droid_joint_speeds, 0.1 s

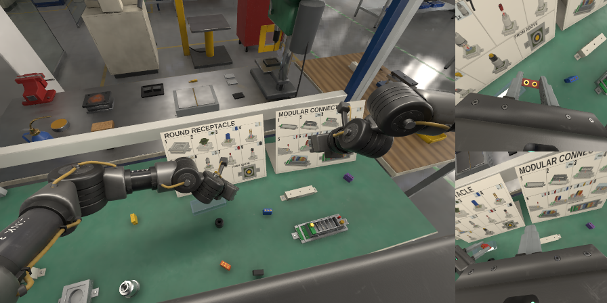R joints 76 66 -84 137 -74 -44 -25, 481 -359 342, 62 -1 -79, -1 -100 0, 0. L joints 59 6 -99 88 -36 -44 -79, 489 -92 137, 39 -40 -83, -71 -70 1, 33. Torso joints 940. Base. Head -11 52. Camera 125 -12 829, 60 -12 -79, -19 -98 0

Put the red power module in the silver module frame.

[0.03, -0.05, -0.02, 0.02, -0.07, -0.01, 0.09, 1.00, 0.00, 0.02, 0.00, 0.02, 0.02, 0.01, -0.01, 1.00, 0.000, 0.000, 0.000, -0.43, 0.00, 0.00]
